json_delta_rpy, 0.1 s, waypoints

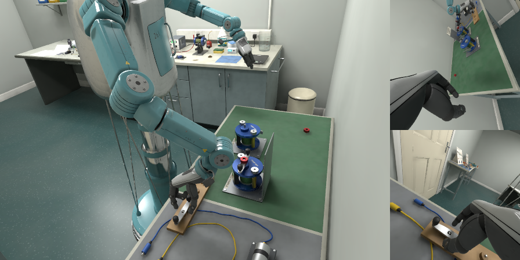R 269 -487 43, -7 -29 -95, -97 26 0, 22, tips 15 20 125, 15 70 126, 6 44 75. L 459 297 210, 31 14 -94, -42 91 0, 11, tips 16 -28 124, 16 -65 125, 6 -43 74. Base. Camera 459 -999 656, -20 82 -53, 98 18 -9

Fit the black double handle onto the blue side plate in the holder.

{"right": {"position": {"x": -0.4, "y": -2.3, "z": -13.3}, "rotation": {"roll": 0.2, "pitch": 0.1, "yaw": -0.2}, "grip": 0.08, "thumb": {"thumb_x": -0.5, "thumb_y": 9.5, "thumb_z": 0.0}, "index": {"index_x": 0.0, "index_y": -8.7, "index_z": -0.1}, "middle": {"middle_x": 0.0, "middle_y": 0.0, "middle_z": 0.2}}, "left": {"position": {"x": 0.6, "y": -0.1, "z": 0.6}, "rotation": {"roll": 0.0, "pitch": 0.2, "yaw": 0.6}, "thumb": {"thumb_x": 0.0, "thumb_y": 0.5, "thumb_z": 0.0}, "index": {"index_x": -0.3, "index_y": 0.8, "index_z": 0.0}, "middle": {"middle_x": -0.1, "middle_y": 0.1, "middle_z": -0.6}}, "base": {"forward": -0.2, "left": -0.1, "turn_left": -0.1}}
